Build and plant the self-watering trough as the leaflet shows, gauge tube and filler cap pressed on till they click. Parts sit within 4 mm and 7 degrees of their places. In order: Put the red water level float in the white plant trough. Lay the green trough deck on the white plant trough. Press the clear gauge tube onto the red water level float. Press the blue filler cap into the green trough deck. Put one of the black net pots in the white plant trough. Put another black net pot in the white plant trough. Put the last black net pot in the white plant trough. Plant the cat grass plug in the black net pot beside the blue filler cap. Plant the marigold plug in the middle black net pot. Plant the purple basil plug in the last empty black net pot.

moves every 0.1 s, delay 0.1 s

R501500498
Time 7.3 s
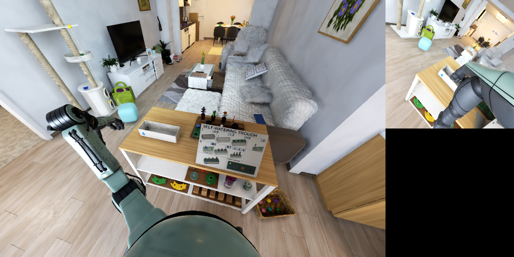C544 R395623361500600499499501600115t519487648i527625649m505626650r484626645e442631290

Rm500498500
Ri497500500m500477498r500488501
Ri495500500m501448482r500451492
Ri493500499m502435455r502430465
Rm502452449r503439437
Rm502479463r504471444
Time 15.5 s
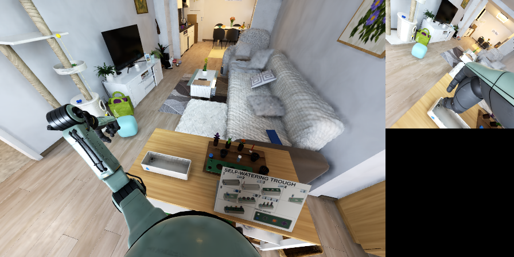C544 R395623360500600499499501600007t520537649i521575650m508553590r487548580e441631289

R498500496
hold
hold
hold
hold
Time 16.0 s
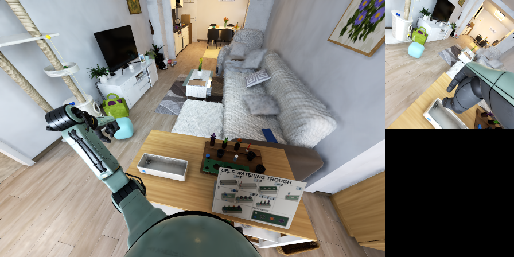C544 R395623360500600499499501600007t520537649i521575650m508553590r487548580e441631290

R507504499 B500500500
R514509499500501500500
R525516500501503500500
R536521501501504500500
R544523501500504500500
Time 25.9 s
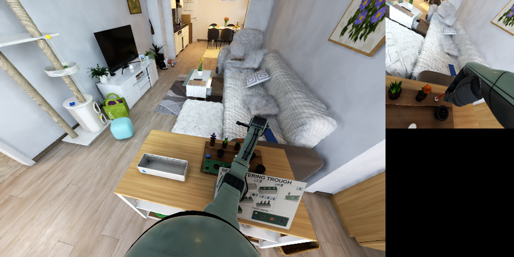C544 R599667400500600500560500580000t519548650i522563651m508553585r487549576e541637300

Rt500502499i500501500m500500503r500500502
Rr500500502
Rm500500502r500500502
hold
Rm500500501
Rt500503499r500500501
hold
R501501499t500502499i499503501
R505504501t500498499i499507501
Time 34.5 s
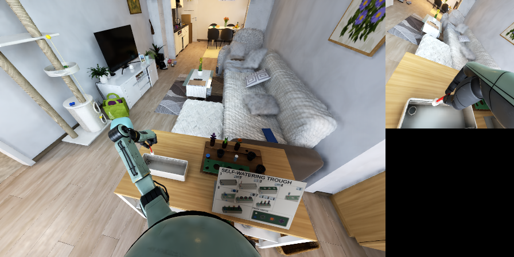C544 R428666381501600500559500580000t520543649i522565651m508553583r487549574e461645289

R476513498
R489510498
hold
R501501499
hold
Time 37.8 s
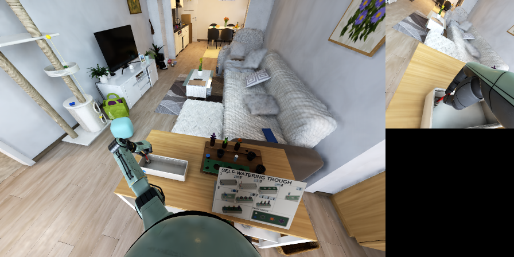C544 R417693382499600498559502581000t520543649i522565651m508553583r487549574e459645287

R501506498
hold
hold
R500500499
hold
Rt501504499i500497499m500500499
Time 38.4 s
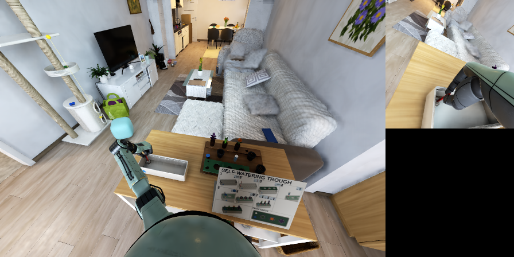C544 R417695382499600498559502581000t520543649i522565651m508553583r487549574e459645287

Rt500501500i500499500m500500499
Rt500499500i500501500m500500501
Rm500500501
Rt500499500
Rt500499500i500501500
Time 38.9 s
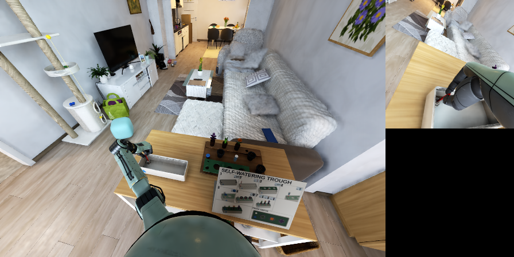C544 R417695382499600498559502581000t519542649i522567651m508553583r487549574e459645287

Rt500497500i499503500
Rt500494499i499508499m500500502r500500502
Rt500492499i499510499m500500504r500499504
Rt500491499i499511499m500499504r500499504
Rt500495500i499507500m500500503r500499503
Rt500498500m500500502r500500502
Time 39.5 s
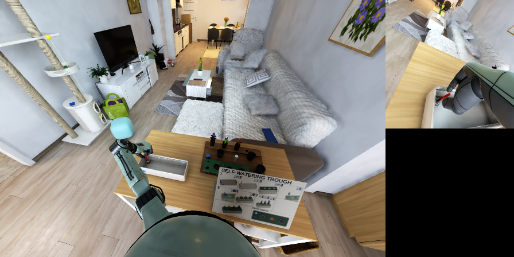C544 R417695382499600498559502581011t519534648i521576650m508553587r487548577e459645287

R500499498
R500493498m500500501
R501487498m500500501
R500485499
R500486499
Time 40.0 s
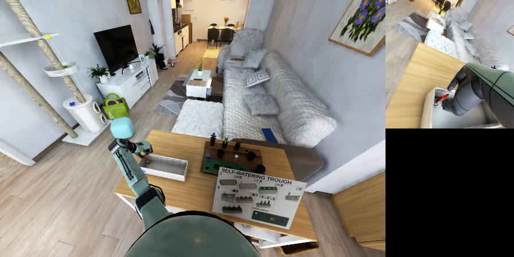C544 R417691381499600499559502581015t519532648i521580650m508553589r487548579e459645287

R500491499
R500497499
hold
hold
R500498498
R500492498e497484510
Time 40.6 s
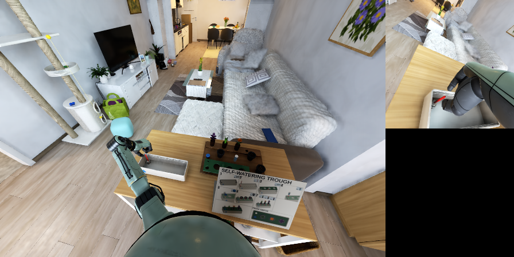C544 R417688382499600498559502581015t519532648i521580650m508553589r487548579e458645287

R500485499e497476510
R501479499e497472510
R501474498e497471511
R500476498e497471510
R500480499e497471510
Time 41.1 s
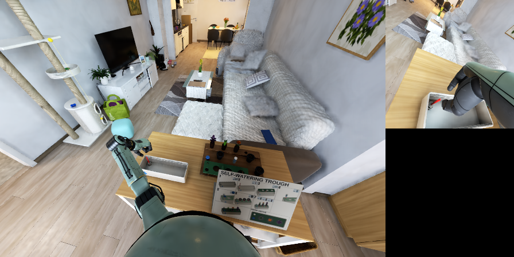C544 R417686381499600499559502581015t519532648i521580650m508553589r487548579e458643287

R500480499e497471510
R500479499e497471510
R500481498e497472510
R501482498e498472510
R501483498e498472510
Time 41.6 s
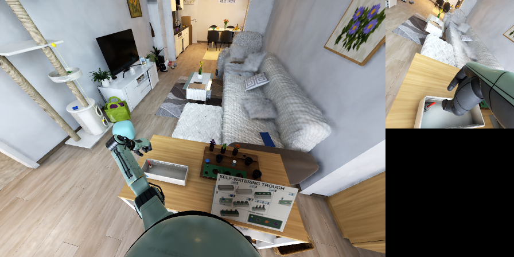C544 R417686381499600498559502581015t519532648i521580650m508553589r487548579e458643287

R500488499e498473510
hold
hold
hold
hold
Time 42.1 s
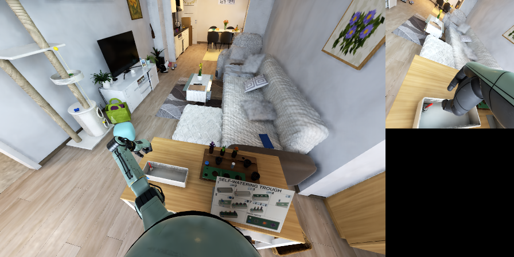C544 R417688381499600498559502581015t519532648i521580650m508553589r487548579e458645287

R502499498
R507500497501501500500
R515501496501503500500
R529504495502507500500
R541505494504510501500
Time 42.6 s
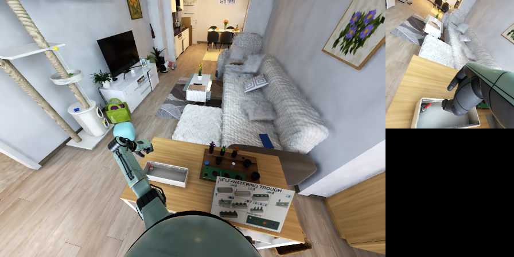C544 R420688381499600499561501579015t519532648i521580650m508553589r487548579e460646286

R549507492505511501500
R552508492505512500500
R552509492504512500500
R552509492504512501500
R552511492505513500500
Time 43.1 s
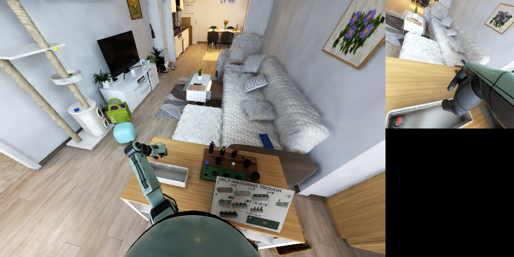C544 R446692378498600508576497565015t519532648i521580650m508553589r487548579e474656277

R552512492505513500500
R553512492505512500500
R552513492505512500500
R551514493505513500500
R551514493505513500500
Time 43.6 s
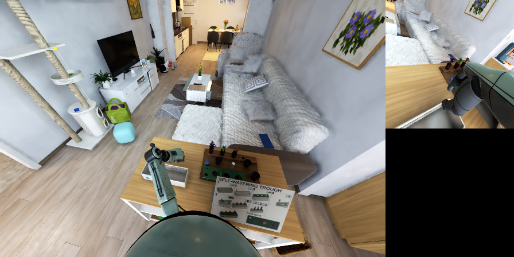C544 R476698375499598518589493544015t519532648i521580650m508553589r487548579e487663268

R551514492505513500500
R551514492505513500500
R551514492505513500500
R551514492505513501500
R551514493505512501500
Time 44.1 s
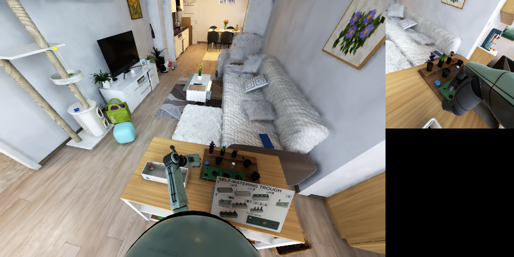C544 R504706372502596526598492520015t519532648i521580650m508553589r487548579e495666260

R551514493505513500500
R551515492505513500500
R551516493505513500500
R550518493505513500500
R548520493505513500500
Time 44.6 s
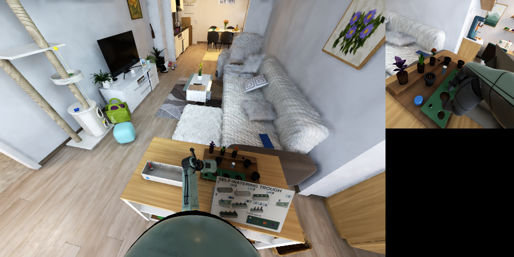C544 R536715369508594534600494493015t519532648i520580650m508553589r487548579e502667258

R544522494505512500500
R537523495504511500500
R524520496503508499500
R511514498502505499500
R503507499
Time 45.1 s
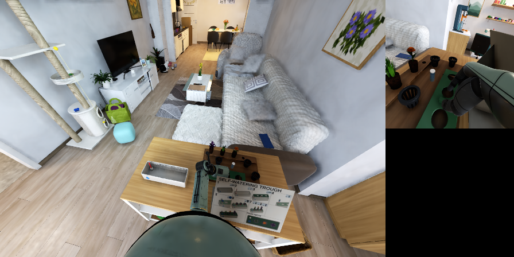C544 R555725367514591539597496475015t519532648i520580650m508553589r487549579e505666260

hold
hold
hold
hold
R500505499
R499511499
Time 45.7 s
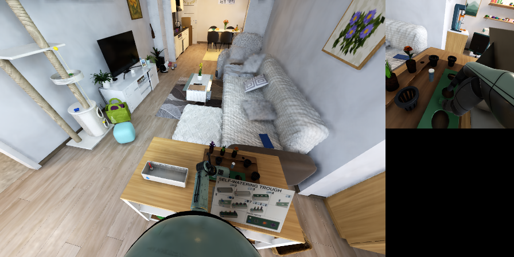C544 R556727367515591539596496473015t519532648i520580650m508553589r487549579e505666261

R499516499501500500500
R500518499
R500515499
R500511498
hold
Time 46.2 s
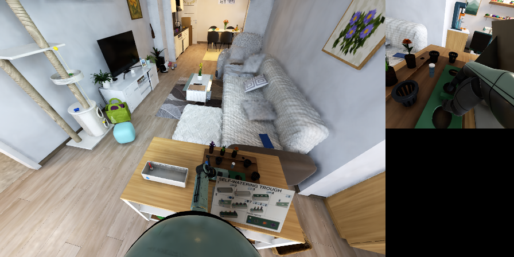C544 R556735367515590540596496473015t519532648i520580650m508553589r487549579e505666263

R500501498
hold
hold
R500502499t500503500i500497500
R500503499t500504500i500495500
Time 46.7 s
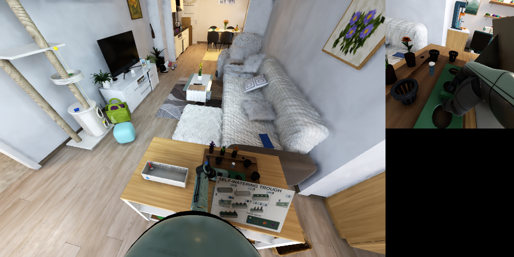C544 R556737367515590540596496473014t519533648i520580650m508553589r487549579e505666263

Rt500504500
Rt500504500i500495500
Rt500503500i500495500
Rt500503500i501495500
Rt500503500i501495500
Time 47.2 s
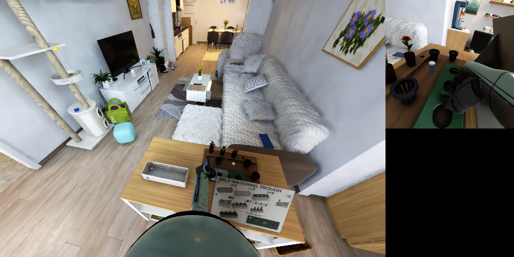C544 R556737367515590540596496473005t519538648i521572650m508553590r487549579e505665263

Rt500504500i501495500
Rt500504500i500499500
Rt500504500
Rt500503499i500495498
Rt501508497i502488496m500500497r500500498
Rt501512495i503483494m500499496r500500496
Rt502514496
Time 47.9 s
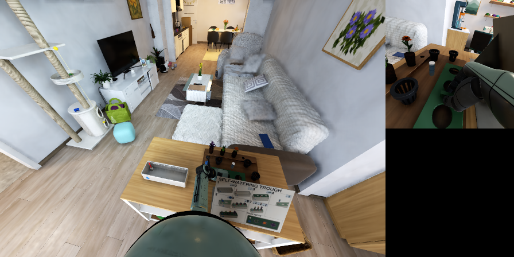C544 R556737367515590540596496473000t520542648i522569650m508553589r487549579e505665263

R500498499t501514496m500500496r500500496
R499495499m500500496r500500497
R499490498m500500496r500500497
R499485498m500500496r500501497
R494474501
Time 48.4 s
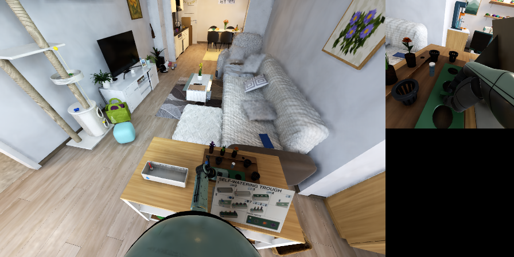C544 R556734367515590540596496473000t519542648i522567650m508552582r487549573e505666262

R486465505m500500496r500501497
R475463509
R465466512i502486495m500501497r500501497
R458472512
R455477511
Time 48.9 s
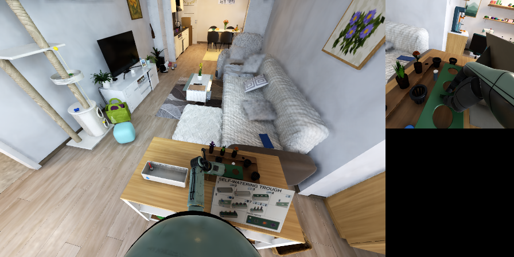C544 R545717371515590540596496473000t519542648i522567650m508553578r487550569e503666263

R452481509t502513496m500501499r499501499
R449485507
R448489504
R447491501
R447493498
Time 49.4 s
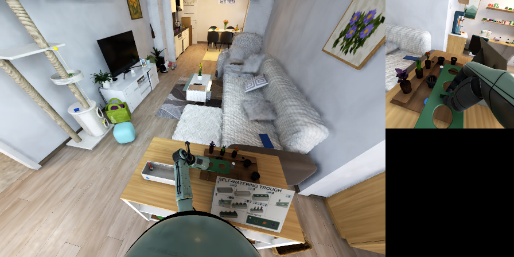C544 R516707376515590540596496472000t519542648i522568650m508554576r486551567e494663270

R446494497
R446496496
R446496496500499501500
R447495495
R447494494
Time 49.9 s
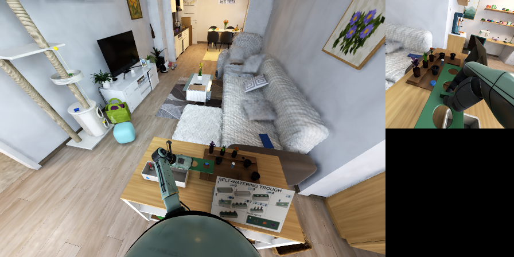C544 R487704374515590540596496473000t519542648i522568650m508554576r486551567e483660274

R447496493499499500500
R447497492
R447499491
R448502490
R453507490
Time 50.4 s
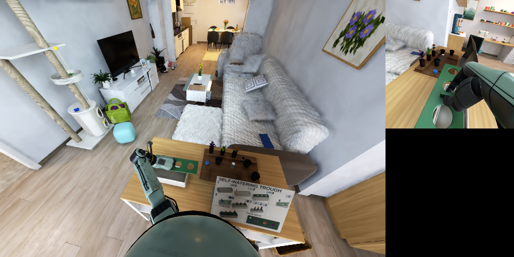C544 R458703371515590540596495473000t519542648i522568650m508554576r486551567e468653279

R461512491
R475513493
R488511495
R496506496
hold
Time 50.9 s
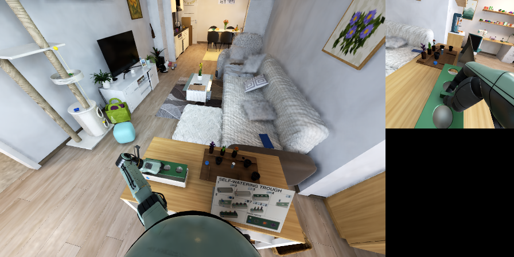C544 R443710367515590540596495474000t519542648i522568650m508554576r486551567e461649282

hold
hold
R501500499
R501502499500501499500
R501503498500502499500
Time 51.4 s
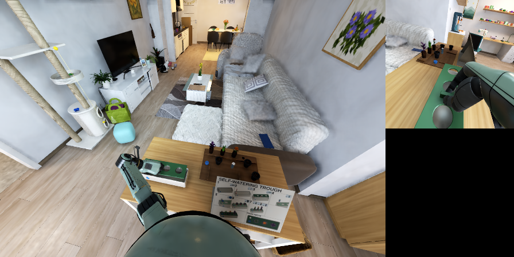C544 R443710368515591540596496473000t519542648i522568650m508554576r486551567e461649282

R501502497500502499500
R502502497
R501502498500501499500
R501501498
hold
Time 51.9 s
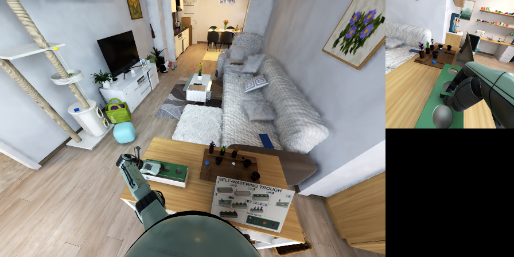C544 R443712368518590539595494471000t519542648i522568650m508554576r486551567e459647284

hold
hold
R501503498501500500500
R501508498
R501513497
R501515497
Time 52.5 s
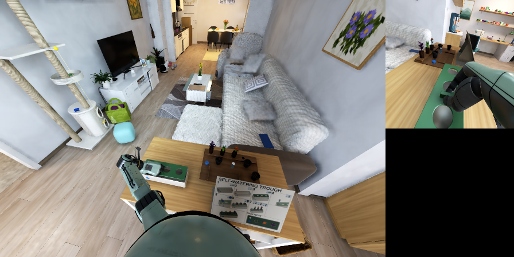C544 R443714368518590540595494470000t519542648i522568650m508554576r486551567e459647284

R501514498
R501511498
R502509497
R502506496
hold
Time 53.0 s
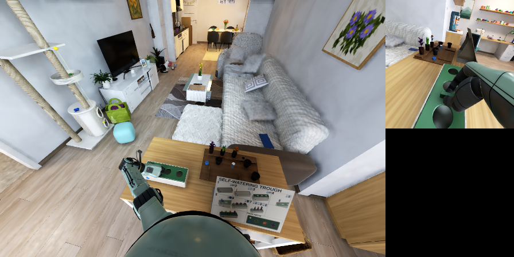C544 R443722367518590540595494470000t519542648i522568650m508554576r486551567e457644286

R501499497t502514495
hold
hold
R502498497
hold
R502499497t501507498i501493498
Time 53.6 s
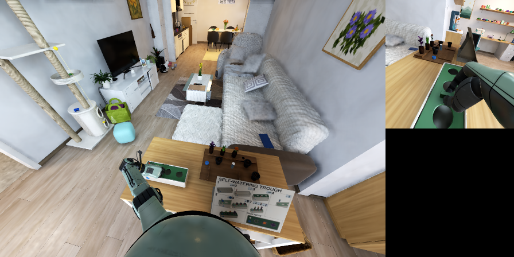C544 R443723367518590540595494470000t519542648i522568650m508554576r486551567e456644286

Rt500500501i500499500
Rt500499500i500501500
hold
R502496497t500499499i500501499
R501490497
R504484498t500495500i499505500m500500501r500500501
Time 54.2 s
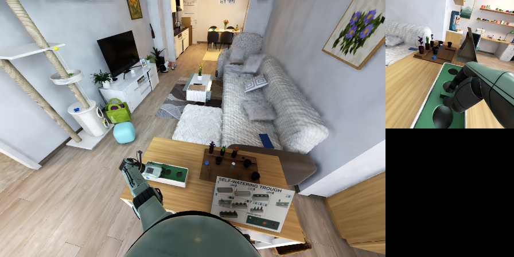C544 R443722367518590540595494470003t519540648i522570650m508554576r486551567e457644286

R510481500499499500500t501491500i499510500m500501504r500498506
R520482502498499500500t500488500i498513500m500498508r501497508
R532483503498498500500t500490500i498511500m500496507r501497508
R541486504497497500500t500495500i499507500m500499507r500499506
R547488504496497500500m500500506r500500504
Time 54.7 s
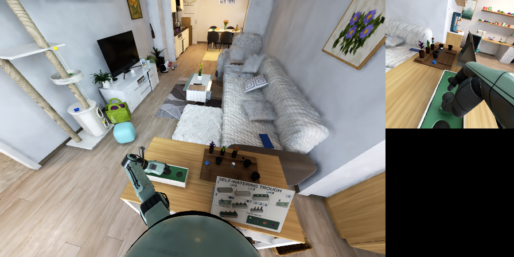C544 R451713369516591537596494473019t519529648i520582650m508552583r487548575e465651282

R551490505496497500500t501500501r500500503
R553493505496497500500t500500501r500500502
R553496505496497500500
R553499505496497500500
R553502505496497500500
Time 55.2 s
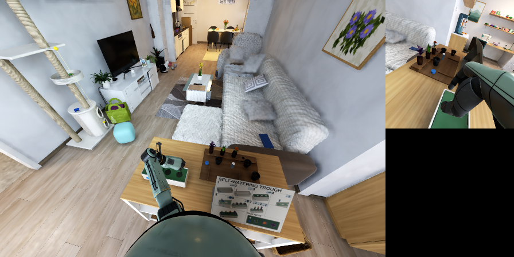C544 R481708372512595529598494480023t519527649i520586650m508552589r486548580e483659276

R553502505496497500500
R552500506496496500500
R552499506496496500500
R553499506496497500500
R553498506496497500500
